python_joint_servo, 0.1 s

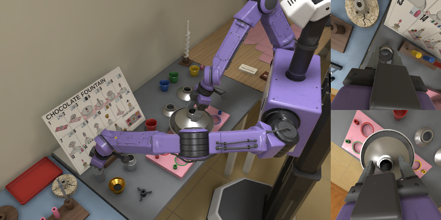R joints 153 -5 45 119 -43 -30 63, 405 39 167, 30 16 -94, 48 -88 0, 70. L joints 107 34 37 56 -40 -52 20, 700 382 82, 35 -1 -94, -3 -100 0, 37. Torso joints 742. Base. Camera 208 963 1116, 23 -67 -71, -95 -33 0
right.servo_j([2.662, -0.091, 0.786, 2.078, -0.751, -0.521, 1.107])
right.gripper.move(0.070)
left.servo_j([1.859, 0.593, 0.637, 0.977, -0.690, -0.905, 0.342])
left.gripper.move(0.037)
torso.move(0.742)
base.move(0.000, 0.000, 0.000)

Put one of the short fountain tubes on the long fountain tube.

right.servo_j([2.671, -0.073, 0.796, 2.080, -0.737, -0.543, 1.102])
left.servo_j([2.077, 0.642, 0.575, 1.250, -0.773, -0.918, 0.488])
left.gripper.move(0.000)
base.move(0.000, 0.000, 0.001)
